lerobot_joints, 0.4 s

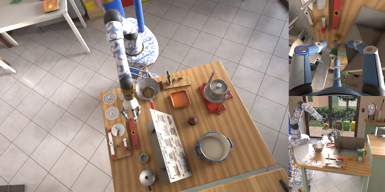R joints 44 29 18 102 -23 21 -63, 567 -296 246, 44 -25 -86, 60 80 7, 63, tips 0 -40 147, 34 20 147, -34 20 147. Torso joints 562. Base. Camera 945 -326 1264, -41 14 -90, 53 84 -11
{"j1.pos": 44.2, "j2.pos": 28.7, "j3.pos": 17.8, "j4.pos": 102.4, "j5.pos": -23.3, "j6.pos": 20.7, "j7.pos": -63.3, "grip.pos": 44, "thumb_x.pos": 0.0, "thumb_y.pos": -39.7, "thumb_z.pos": 146.7, "index_x.pos": 34.0, "index_y.pos": 19.7, "index_z.pos": 146.8, "middle_x.pos": -33.9, "middle_y.pos": 19.6, "middle_z.pos": 146.8, "t1.pos": 561.6, "forward.pos": 0.0, "left.pos": 0.0, "turn_left.pos": 0.0}

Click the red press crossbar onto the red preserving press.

{"j1.pos": 46.4, "j2.pos": 45.5, "j3.pos": 21.1, "j4.pos": 86.5, "j5.pos": -25.8, "j6.pos": 34.3, "j7.pos": -76.5, "grip.pos": 44, "thumb_x.pos": 0.0, "thumb_y.pos": -39.8, "thumb_z.pos": 146.7, "index_x.pos": 34.1, "index_y.pos": 19.9, "index_z.pos": 146.7, "middle_x.pos": -34.0, "middle_y.pos": 19.7, "middle_z.pos": 146.7, "t1.pos": 561.6, "forward.pos": 0.0, "left.pos": 0.1, "turn_left.pos": 0.0}
